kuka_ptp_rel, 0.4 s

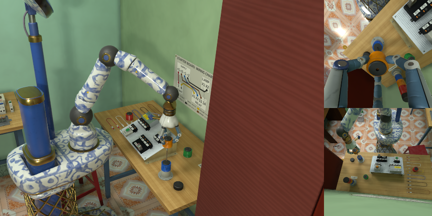R joints 24 20 -27 104 11 58 -65, 364 -311 1006, 0 0 -100, 98 18 0, 43, tips 0 -30 145, 25 14 145, -26 14 145. Torso joints 534. Base. Camera -466 -1269 1862, 56 68 -47, 79 -61 4

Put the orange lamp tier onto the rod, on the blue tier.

PTP_REL {A1 0.94, A2 2.50, A3 1.04, A4 2.24, A5 1.49, A6 -4.52, A7 -1.20}
GRIP(28.0)
